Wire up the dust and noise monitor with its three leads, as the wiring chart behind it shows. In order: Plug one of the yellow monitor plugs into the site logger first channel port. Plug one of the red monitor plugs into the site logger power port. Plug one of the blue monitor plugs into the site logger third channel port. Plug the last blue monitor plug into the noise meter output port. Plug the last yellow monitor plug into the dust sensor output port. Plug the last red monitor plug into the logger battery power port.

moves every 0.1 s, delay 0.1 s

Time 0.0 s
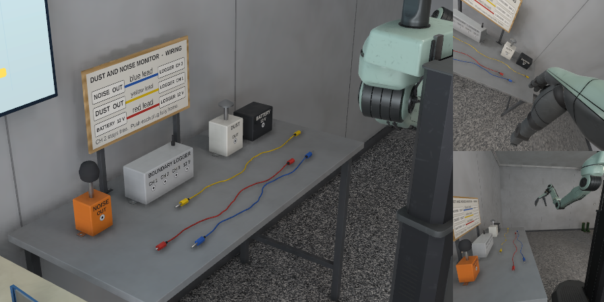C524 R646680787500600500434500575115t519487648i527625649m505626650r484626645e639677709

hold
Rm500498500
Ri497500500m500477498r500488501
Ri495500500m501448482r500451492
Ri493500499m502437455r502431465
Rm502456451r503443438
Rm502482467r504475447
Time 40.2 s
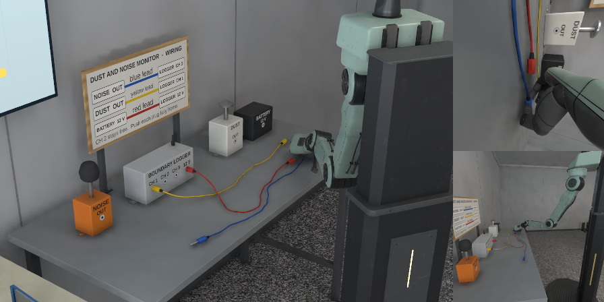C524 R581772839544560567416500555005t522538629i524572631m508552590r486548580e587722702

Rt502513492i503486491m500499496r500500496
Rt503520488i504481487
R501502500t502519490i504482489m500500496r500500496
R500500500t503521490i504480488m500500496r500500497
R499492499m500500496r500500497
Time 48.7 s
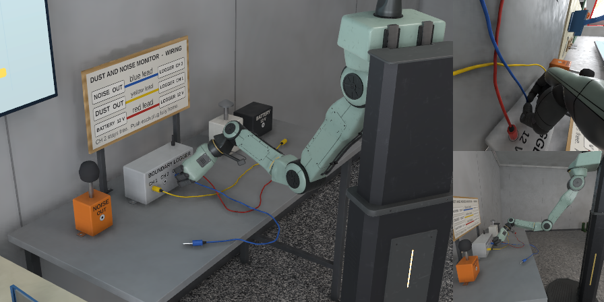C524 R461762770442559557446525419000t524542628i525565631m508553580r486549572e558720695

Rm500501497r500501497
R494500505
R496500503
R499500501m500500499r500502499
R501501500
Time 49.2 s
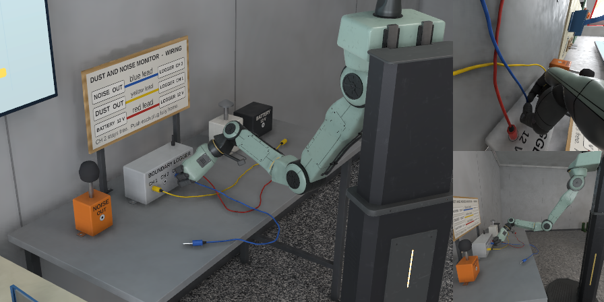C524 R461762770442558557446525420000t524542628i525565631m508554576r486551568e558721694

R502501499
R503501499t503522488i505479485
hold
hold
Rt504521488i505478484
R501502501
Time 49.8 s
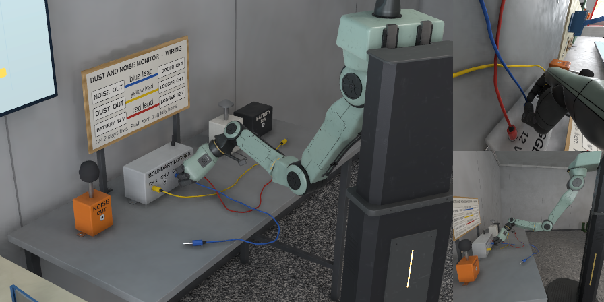C524 R462761770442558557447526419000t521544628i525565632m508554576r486552568e559721694

Rt503513492i503486489m500500503r500498502
R500502501t501499499i500503496m500499507r500497508
Rt501488501i498515498m500499512r500498507
R502501499t501486502i498517500m500499509r500498508
R504493495t500488503i498513502m499500506r500499506
R505486491t500496500i499504501
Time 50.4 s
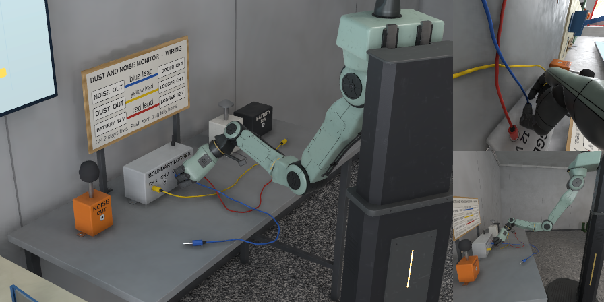C524 R462762770442558557447526419011t523535629i524578630m508552587r486549576e559721694

R506481489
R507480488
R505484490
R503490494
R502495497
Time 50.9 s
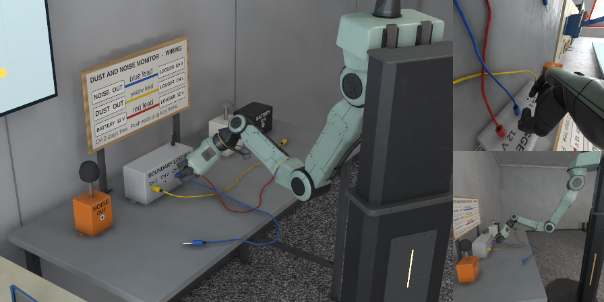C524 R466753764442558557446526420017t523531629i523582631m507552589r486548580e562724689

R501497499
hold
hold
hold
R501500495498504501500
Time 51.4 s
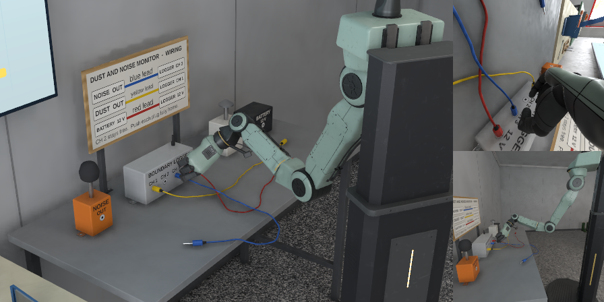C524 R466751763442558557447526419017t523531629i523582631m507552589r486548580e562724689

R502499490495507502500
R503499486492510503500
R504499483490513504500
R504499482489514505500
R504499481489514505500
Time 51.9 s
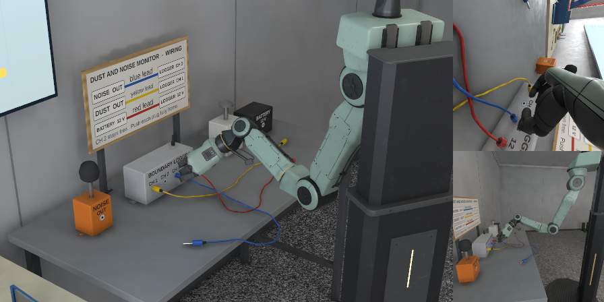C524 R468751756449563559432512428017t523531629i523582631m507552589r486548580e566727683

R504499481490514505500
R504499482490514505500
R504499482489514505500
R504498481489513504500
R505498482490513504500
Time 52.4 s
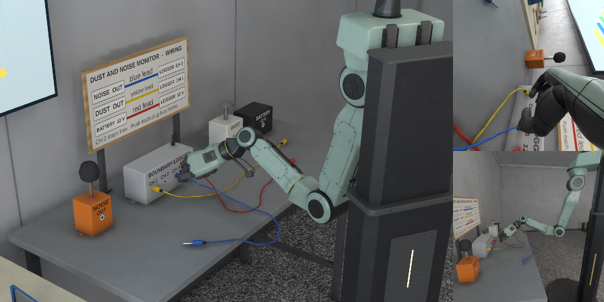C524 R471750746459572557414491449017t523531629i523582631m507552589r486548580e573732671

R504499482490514505500
R504499482489514505500
R504499482489514505500
R505499482489514505500
R505499482490514505500
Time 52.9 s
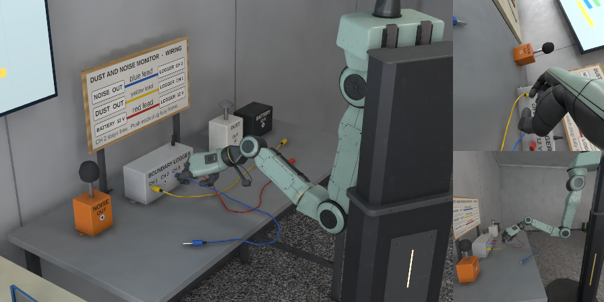C524 R473750736467580551406475477017t523531629i523582631m507552589r486548580e579734662

R505500482490514504500
R504500482489514504500
R504500483489514505500
R505501483489514505500
R505501482489514505500
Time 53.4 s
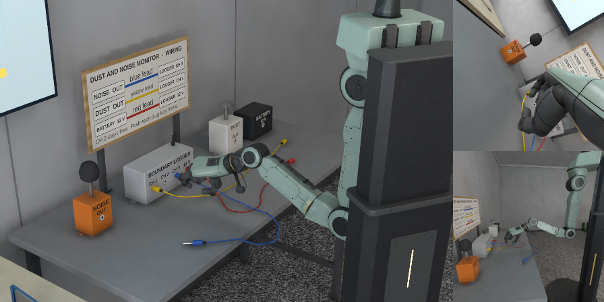C524 R476750725472587541407466510017t523531629i523582631m507552589r486548580e586735654

R505502482490514504500
R504502483490514504500
R504502483489514505500
R505503483489514505500
R506504482489514504500
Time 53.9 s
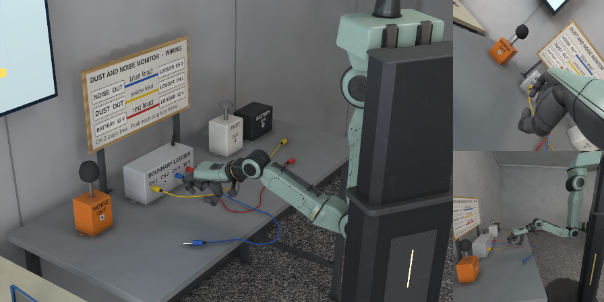C524 R479751715474592530417463542017t523531629i523582631m507552589r486548580e593735650

R505504482489514504500
R505504483489514505500
R505504483489514505500
R505504483489514504500
R505504482489513504500
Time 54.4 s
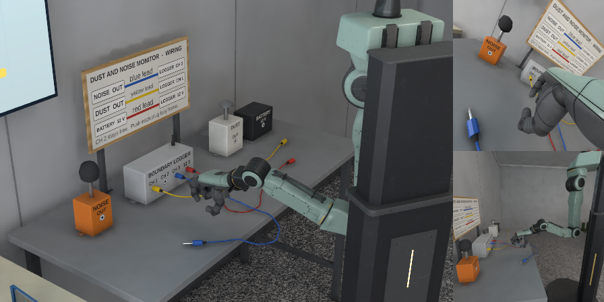C524 R482754705472594518436468570017t523531629i523582631m507552589r486548580e598734649

R505504483489513504500
R505504483489514504500
R505504482489514504500
R506505482489514504500
R506505483489514504500
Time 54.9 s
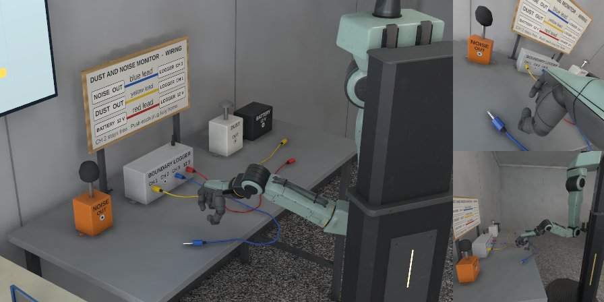C524 R485756694467594506460480589017t523531629i523582631m507552589r486548580e600734650

R505504483489514504500
R505505483489513504500
R505507483490512504500
R505509486491511503500
R503513492494507502500
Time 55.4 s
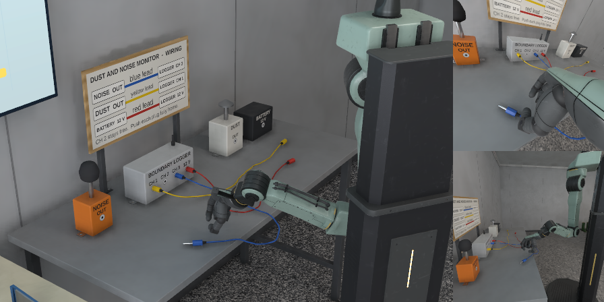C524 R487759685459591497485496599017t523531629i523582631m507552589r486548580e602734651

R501515497
R500510500
R500505500
hold
hold
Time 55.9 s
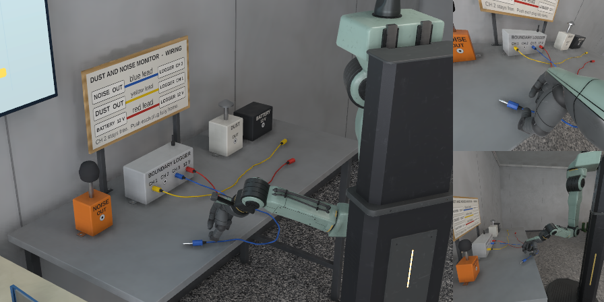C524 R488764683458591496490500599017t523531629i523582631m507552589r486548580e603734651

hold
R491506499t500501500i500498500
R482512498
R480515498
R484516498
R491515498
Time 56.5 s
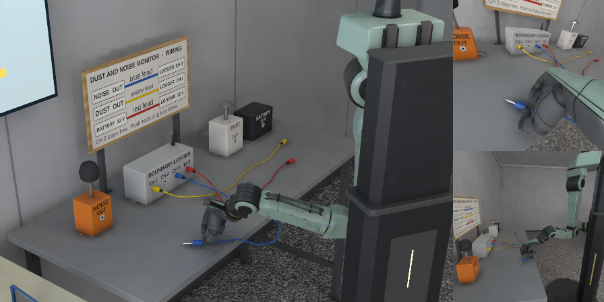C524 R482769682458591496490500599016t523532629i523581631m507552589r486548580e597735652

R498513499t499501500i500498500
R500509500t500504500i501494500
Rt500504500
R500502500t500504500i501494500
Ri500494500
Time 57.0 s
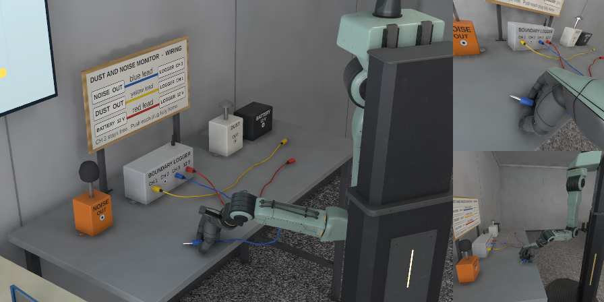C524 R479774682458590496489500599010t523535629i524576631m507552589r486548580e596735652

Rt499502500i500495500
Rt499502500i500495500
R501502500t499499500i500499499
Rt500506497i501493496m500500498r500500498
Rt501514493i503486491m501500496r500500496
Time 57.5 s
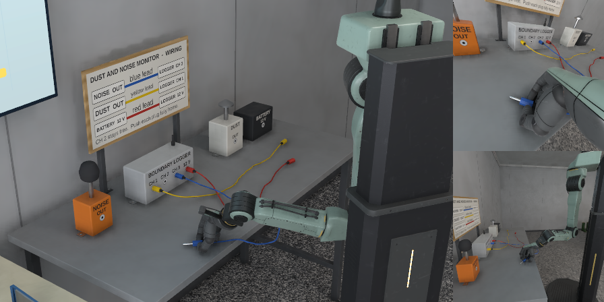C524 R479774682458590496489500599005t523537628i524570631m507552589r486548580e596735652

Rt502520490i504481488
Rt502518491i504482489m500500496r500500496
Rt502519491i504481489m500500496r500500497
R500499500m500500496r500500497
R499490500m500500496r500501497
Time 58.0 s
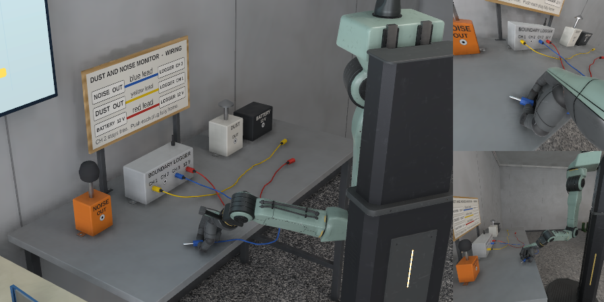C524 R479775682458591496489500599002t523539627i525568629m508552583r486548574e596735652

R497481500499500500500t502516493i503484492m500500496r500501497
R489478501496504501500t501511495i502488494m500500496r500501497
R479480503493508502500t501508497i501491496m500500497r500501497
R471481504490510502500t501510496i502489494m500501498r500501497
R466482504488512502500i502490494m500501498
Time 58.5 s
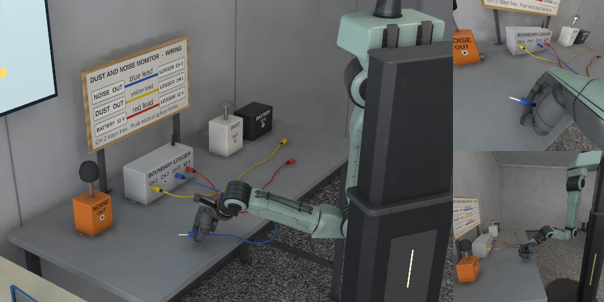C524 R474766682456589493495506600002t522539628i524568630m508552577r486550569e589735652

R464483504487513502500i502489494m500502499r500502498
R465484504487513502500t502513495i503487493
R465487504488513502500t502515493i503485491r500501500
R464491504488513503500t503517492i503483490
R465495504488513503500t503519490i501482488
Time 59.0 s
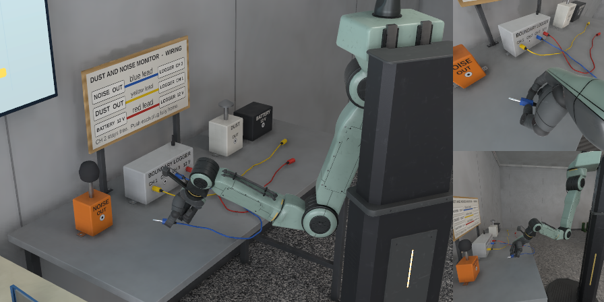C524 R455757684449584484519530594003t522539628i527568631m508555575r486552567e562731655

R466498504488513502500t503520490i501481488
R465502504488513503500
R465506504488513503500
R466508504488513503500
R466508504488513503500
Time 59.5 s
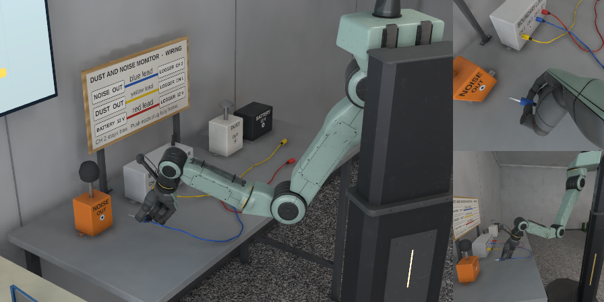C524 R434757686440577479539552577003t522539628i526568630m508555575r486552567e542723659

R469509506490510502500
R474510508493507502500
R480511509496504501500
R486510508
R493505505
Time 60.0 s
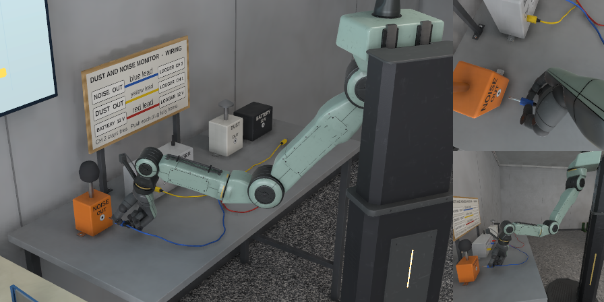C524 R418763690433571477548564559003t522539628i526568630m508555575r486552567e527713664

R498502503
Rt504518491i503483489
Rt503514494i501487493m500500499r500500499
Rt503510496i502491495
Rt502508497i501492496
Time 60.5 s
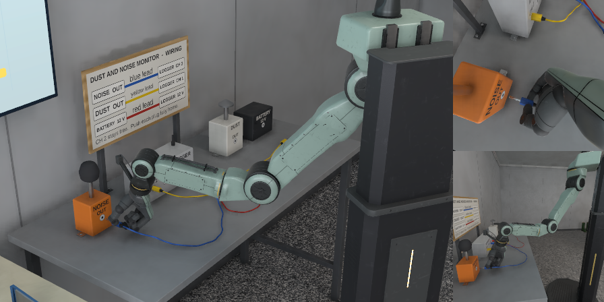C524 R416764691433571477548564559003t523539628i524568630m508555575r486552567e526712665

hold
R499499500499501499500m500500501r500500501
R497499501498503497500
R496499502498503497500
R496500502499502498500
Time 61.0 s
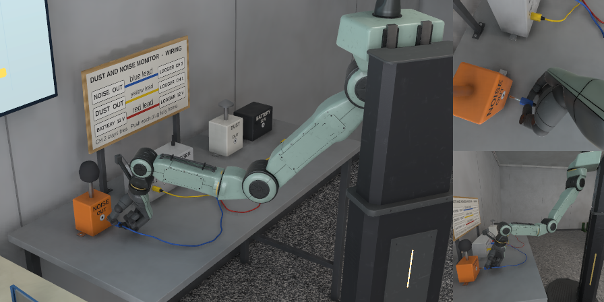C524 R415764691434572478551564557004t524539628i524569631m508555575r486552567e524710666

R497500503
R496499503
R496499504
R495500504
R495500503
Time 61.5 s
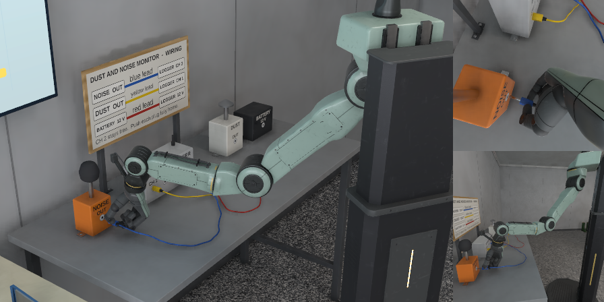C524 R413764693435573478553564556004t524539628i524569631m508555575r486552567e520707667

R495499503
Rt502511496i502489494
R497499504500501500500t503513495i503487493
R498500502t502515494i503485492
Rt503517492i503483490
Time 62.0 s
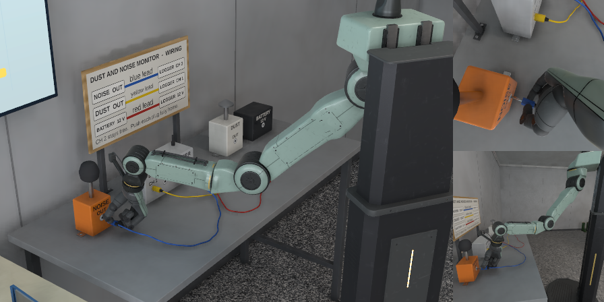C524 R412764694435573479554564555003t523539628i525569631m508555575r486552567e519705667

Rt503518491i502481488
R498499501t504519490i503480487
R502499498500499500500
R507500495
R510501492t503518492i504483490
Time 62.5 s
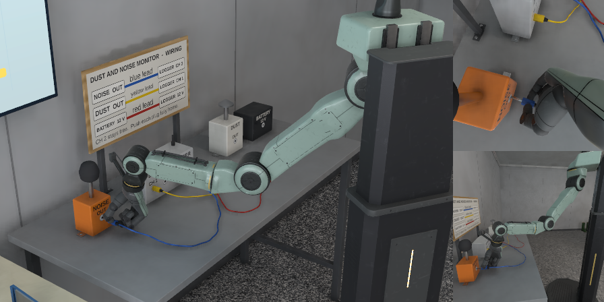C524 R412764694435573479554564555003t524540628i524568630m508555575r486552567e519706667

R508499493t502513494i503486492m500500499r500500499
R505499495t501509497i502490495
R502500498t501508497i502491495
hold
Ri501491495m500500501r500500501
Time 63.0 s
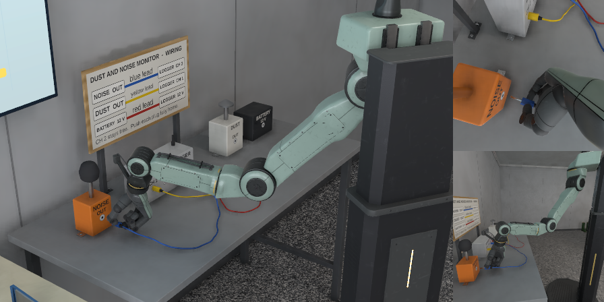C524 R416764691435573479553564556004t524539628i525569631m508555574r486552566e523709666

hold
hold
hold
R499499501501498502500
R497499503502495503500
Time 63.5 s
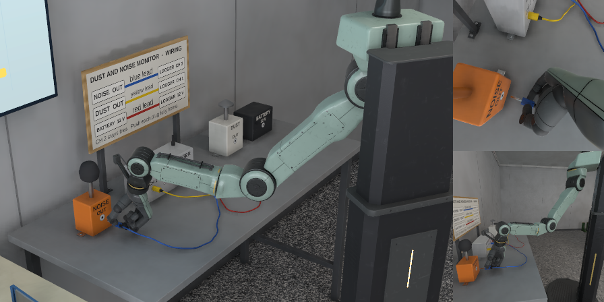C524 R416764691435573478553564556004t524539628i524569631m508555575r486552567e523709666

R497500504502495503500
R497500503501497502500
R497500502501498502500
hold
R501499500500500500500
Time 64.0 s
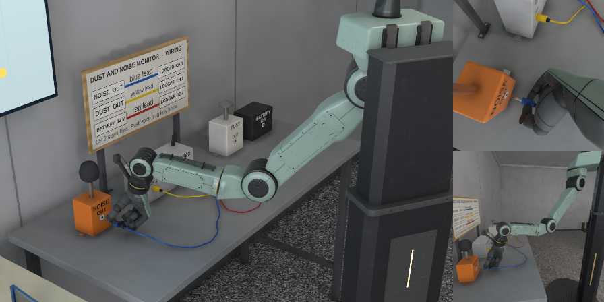C524 R414764692434571476546564561004t524539628i524569631m508555575r486552567e524710666

hold
hold
R500500500501500501500
R499500500501499502500
R498500502
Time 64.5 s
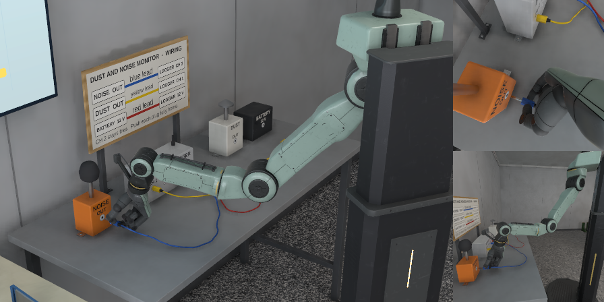C524 R414764693433571476546564561004t524539628i524569631m508555575r486552567e525711666

R496500503
R495500503
R495500503
R496500504
R496500503
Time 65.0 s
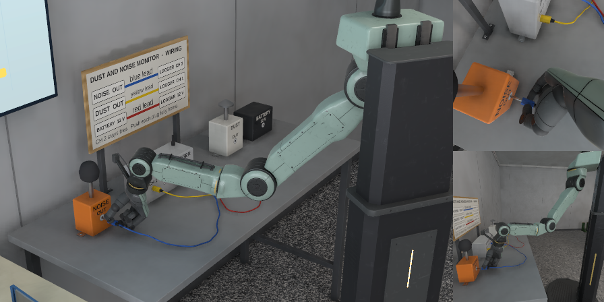C524 R412764694433570476545565562004t524539628i524569631m508555575r486552567e523709667

R498500502
hold
hold
hold
R497499502
